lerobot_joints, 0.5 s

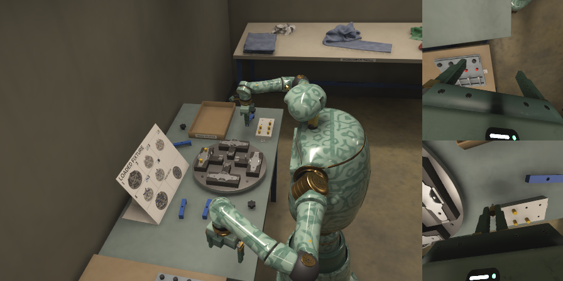R joints 76 80 -69 98 -129 109 -18, 430 -490 940, -2 -1 -100, 0 -100 1, 13. L joints 132 94 -107 121 -133 133 -131, 341 451 1045, 0 0 -100, -94 34 0, 110. Torso joints 302. Base. Camera 106 1190 2126, 25 -76 -61, -97 -24 -9
{"right_j1.pos": 75.5, "right_j2.pos": 80.5, "right_j3.pos": -69.3, "right_j4.pos": 98.2, "right_j5.pos": -129.2, "right_j6.pos": 109.0, "right_j7.pos": -17.9, "right_grip.pos": 11, "left_j1.pos": 132.2, "left_j2.pos": 94.4, "left_j3.pos": -107.2, "left_j4.pos": 121.3, "left_j5.pos": -132.7, "left_j6.pos": 132.8, "left_j7.pos": -131.0, "left_grip.pos": 100, "t1.pos": 301.6, "forward.pos": 0.0, "left.pos": 0.0, "turn_left.pos": 0.0}

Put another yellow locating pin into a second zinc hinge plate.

{"right_j1.pos": 84.1, "right_j2.pos": 64.3, "right_j3.pos": -72.6, "right_j4.pos": 96.3, "right_j5.pos": -135.4, "right_j6.pos": 117.9, "right_j7.pos": -8.9, "right_grip.pos": 0, "left_j1.pos": 132.2, "left_j2.pos": 94.5, "left_j3.pos": -107.3, "left_j4.pos": 121.3, "left_j5.pos": -132.6, "left_j6.pos": 132.6, "left_j7.pos": -130.9, "left_grip.pos": 100, "t1.pos": 302.3, "forward.pos": 0.0, "left.pos": 0.0, "turn_left.pos": 0.0}
